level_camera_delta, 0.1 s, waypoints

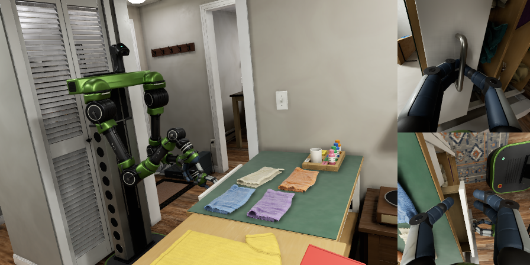R -91 548 1434, 1 100 0, -81 1 58, 36, tips 0 -27 145, 12 26 146, -12 26 147. L 27 710 1671, 79 33 -51, -28 94 17, 0, tips 0 1 144, 12 -5 145, -12 -4 146. Base. Camera 1437, -3 22 98, 99 12 0

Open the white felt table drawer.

R499500500500500500499t500500500i500500500m500501500 L465500525501500502500t500475482i500520488m500522487 B500500500
